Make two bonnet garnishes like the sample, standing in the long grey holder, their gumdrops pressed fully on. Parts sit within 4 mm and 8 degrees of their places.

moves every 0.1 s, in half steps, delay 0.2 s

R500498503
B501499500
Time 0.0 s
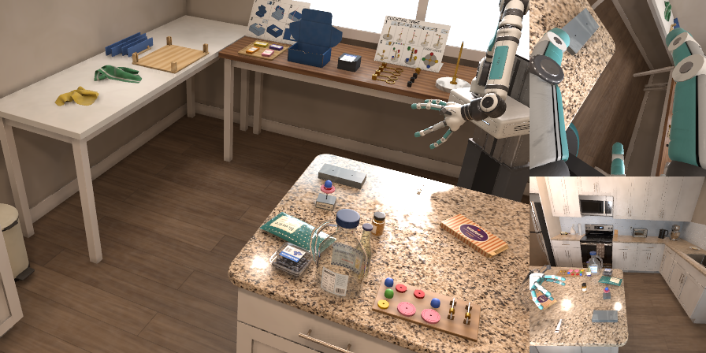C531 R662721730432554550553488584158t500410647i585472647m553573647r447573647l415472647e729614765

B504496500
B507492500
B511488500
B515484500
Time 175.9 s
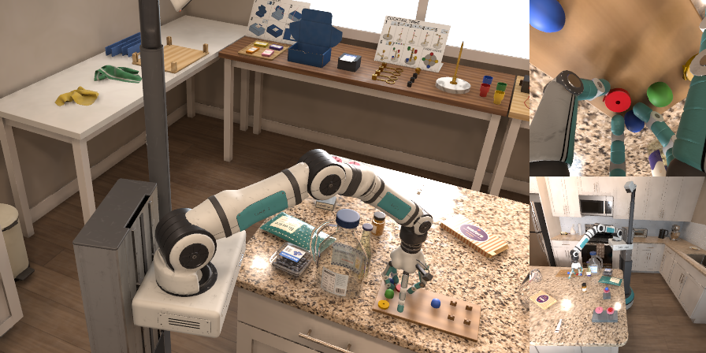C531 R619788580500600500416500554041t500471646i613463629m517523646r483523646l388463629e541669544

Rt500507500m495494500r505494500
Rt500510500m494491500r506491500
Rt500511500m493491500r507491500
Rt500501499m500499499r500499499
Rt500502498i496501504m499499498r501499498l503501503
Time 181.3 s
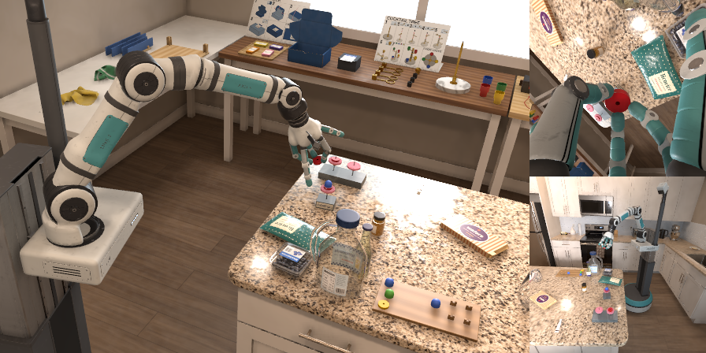C531 R548703623543589517424525560028t500478646i601467638m513518646r487518646l398467638e433622569

B505519500
B507528500
B508536499
B510543499
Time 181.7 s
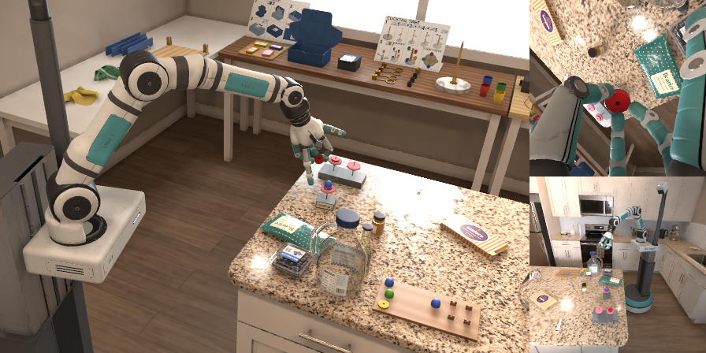C531 R551703626542589518424524561028t500478646i601467638m513518646r487518646l398467638e435622573

B512549499
B514554500
B515558499
B516562499
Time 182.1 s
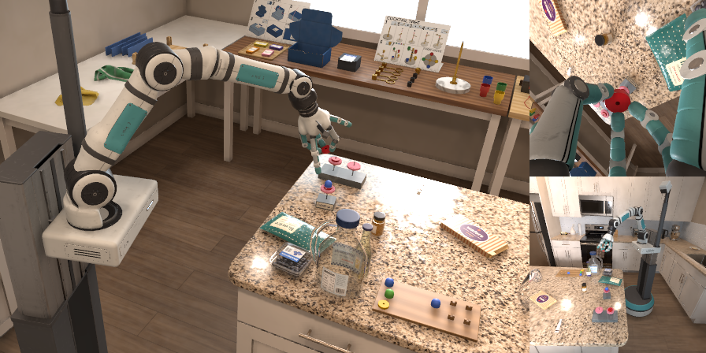C531 R558703643542589517424524561028t500478646i601467638m513518646r487518646l398467638e442622591

B516565499
B517567500
B517568499
B517568499
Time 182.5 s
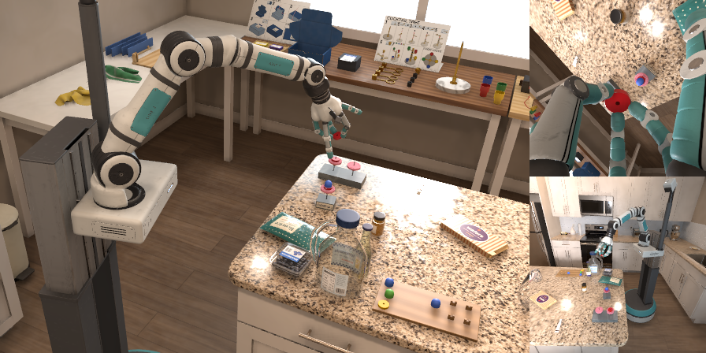C531 R570703668542589517424524561028t500478646i601467638m513518646r487518646l398467638e453622616

B517566499
B516564500
Ri499500500r502500499l499499499 B515561499
B514557499
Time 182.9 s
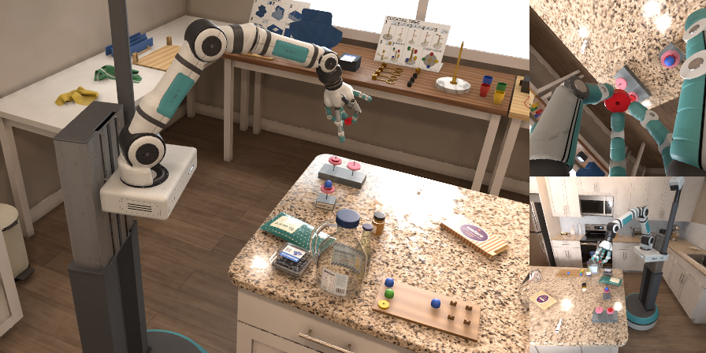C531 R583703696542589517425524561028t500478646i601467638m513518646r487518646l398467638e466622643

B513551499
Rr502499499l501500500 B512545500
B510539500
Rr501498499 B508532500
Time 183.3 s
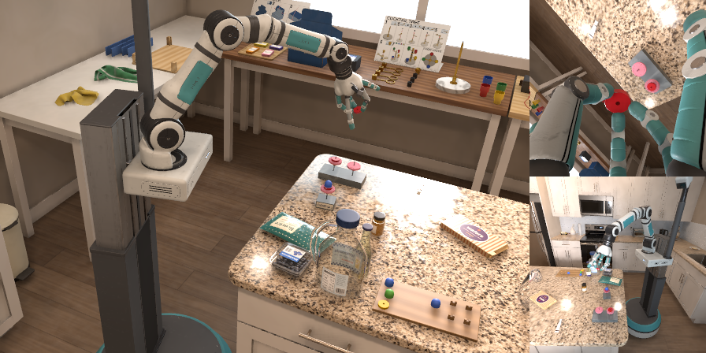C531 R593703719542589517425524561028t500478646i600468639m513518646r488518646l397466637e476621666

Rl501501501 B506524499
B504516500
B502507500
hold
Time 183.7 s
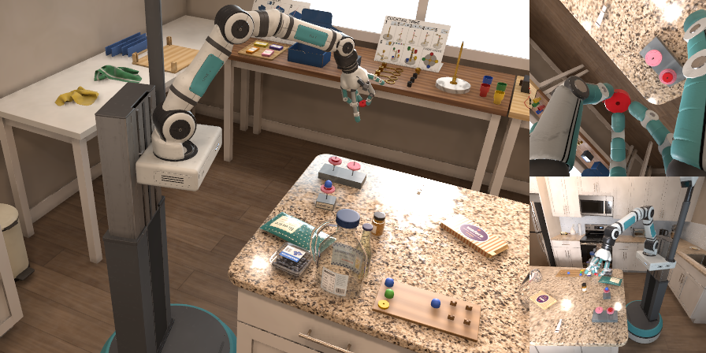C531 R600703732542589517425524561028t500478646i600468639m513518646r487518646l398467638e482621680

hold
hold
hold
hold
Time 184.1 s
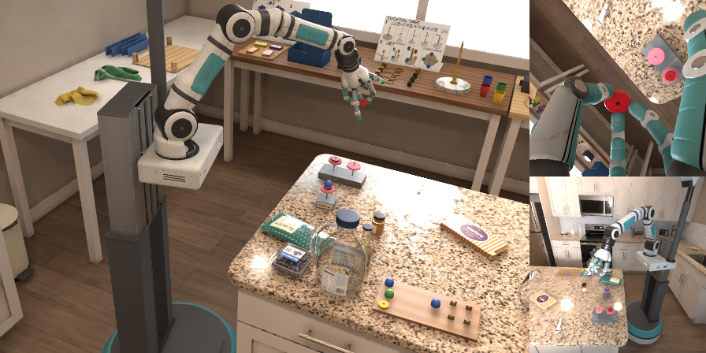C531 R600703733543589517425524561028t500478646i600468639m513518646r487518646l399468639e483621681

hold
hold
R498506500504508503500
R502518502507518506500
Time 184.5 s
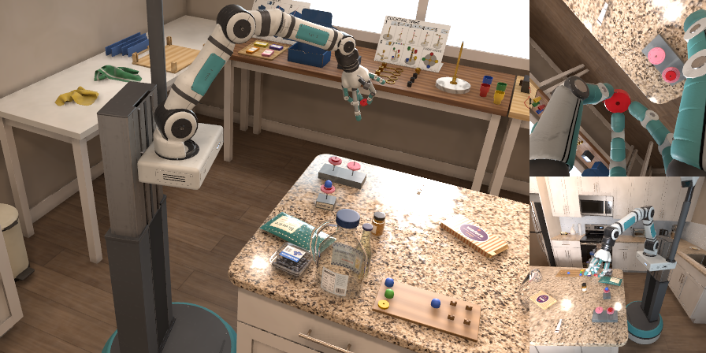C531 R601703734542589517425524561028t500478646i600468639m513518646r487518646l399468639e484622682

R505532507512530509500
R506542509516538511500
R508552512517546516500
R508558512516550520500
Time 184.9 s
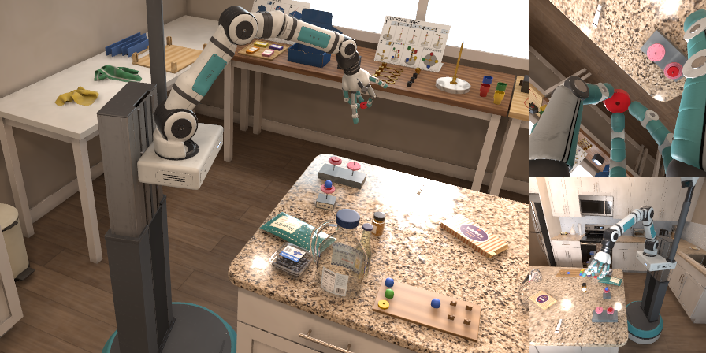C531 R601707735541590516433518572028t500478646i600468639m513518646r487518646l399468639e486624683

R506564511514550523500
R504568509509550524500
R500572508505550527500
R496576507502548531500
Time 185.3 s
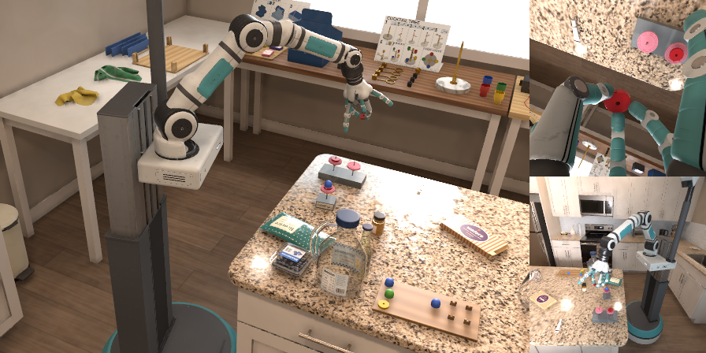C531 R603720738533594513461500592028t500478646i600468639m513518646r487518646l399468639e494632687

R493578505500546531500r501499500
R489580502496542530500
R486580499495534525500
R486576499494526517500
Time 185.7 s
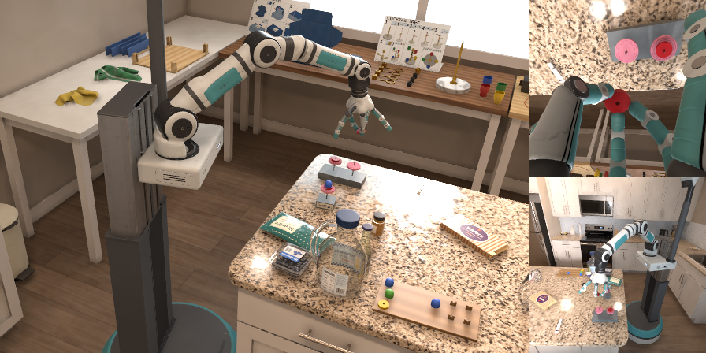C531 R603738739514599506498495600028t500478646i600468639m513518646r487518646l399468639e505646693

R490556498496516509500
R493538496499506504500
R496518497t500503499m498498499r502498499
hold
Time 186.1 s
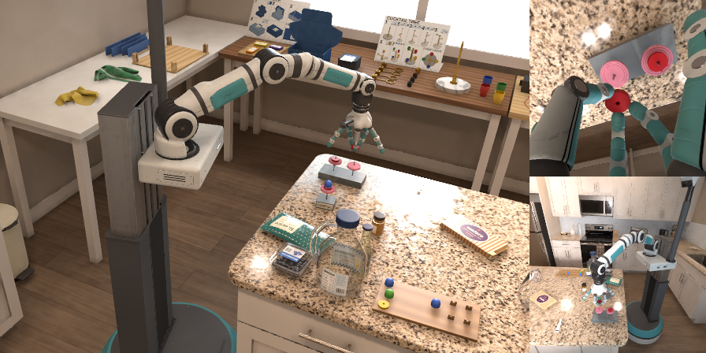C531 R601754739500600500519500598028t500478646i600468639m513518646r487518646l399468639e512661697

hold
hold
R499510494502500498500
R500522490503500496500
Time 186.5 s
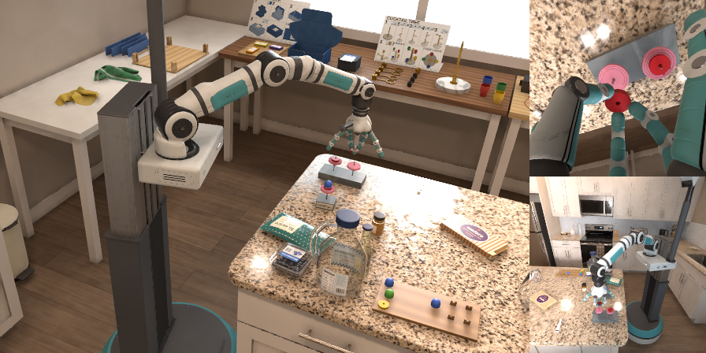C531 R600756739500600500519500598028t500479646i600468639m513518646r487518646l399468639e512662697

R502528488503500495500
R502528490503500495500
R499524494
R496520497
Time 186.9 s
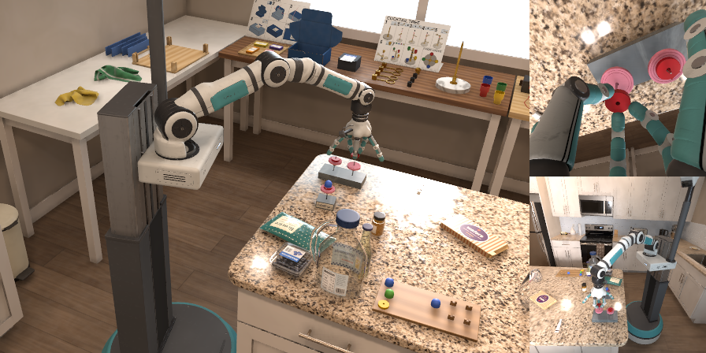C531 R601762738503600502520497598028t500479646i600468639m513518646r487518646l399468639e513662696

R498510498
R498500498
hold
hold
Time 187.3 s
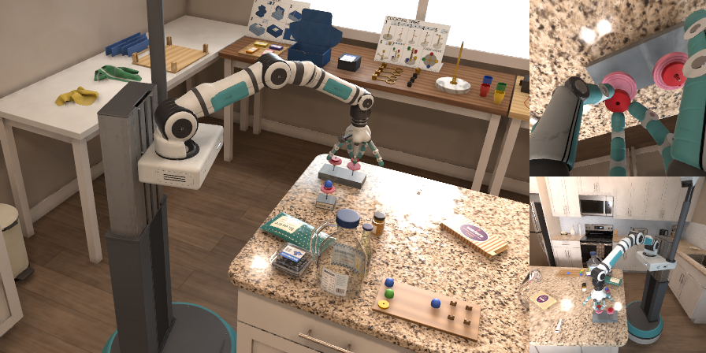C531 R602766737503600503520497598028t500479646i600468639m513518646r487518646l399468639e513664696

R496502497
R498506500
R498512500
R496514501
R495516503
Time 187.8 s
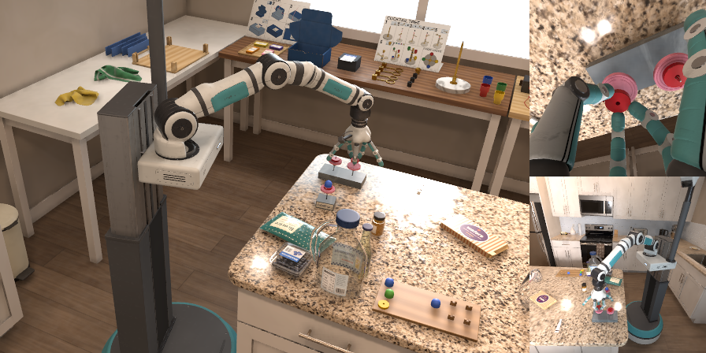C531 R602766737503600503520497598028t500479646i600468639m513518646r487518646l399468639e514664696

R495514505
R495508503
hold
hold
